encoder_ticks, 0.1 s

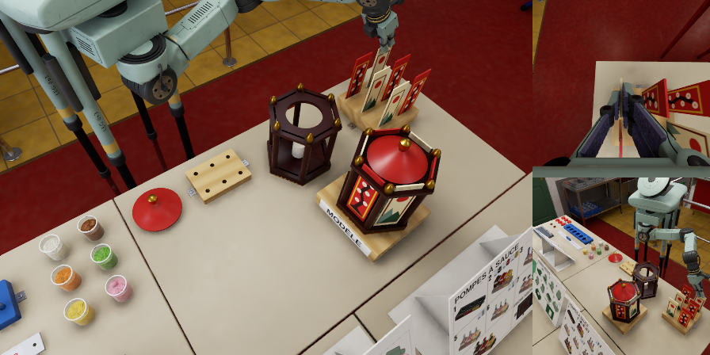R joints -88 108 82 75 102 86 -61, 653 556 217, 16 50 -85, 95 -30 1, 3. Torso joints 611. Base. Camera 929 -416 902, -32 44 -84, 79 61 2
1046,3272,2982,2907,3214,3028,1356,3,611,0,0,2048

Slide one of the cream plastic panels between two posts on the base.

1050,3282,2976,2895,3207,3035,1363,0,612,0,0,2048
